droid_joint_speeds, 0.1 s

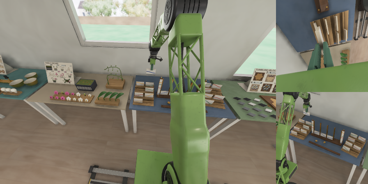R joints -11 38 90 0 52 -79, 896 157 1072, 0 0 -100, -100 0 0, 10. Torso joints 663. Base. Camera 22 204 1588, 71 8 -70, 11 -99 0

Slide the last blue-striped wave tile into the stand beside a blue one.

[0.01, 0.00, 0.00, 0.01, 0.00, -0.01, 0.93, 0.000, 0.000, -0.025, 0.00]
